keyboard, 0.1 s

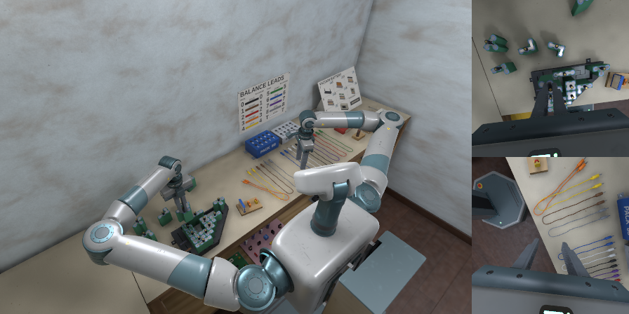R 289 905 958, 0 100 0, -12 0 99, 60. L -279 916 698, 0 100 0, 80 0 60, 11. Base. Camera 1093, -3 66 75, 100 5 0

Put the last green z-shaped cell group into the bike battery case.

L> f1 x11
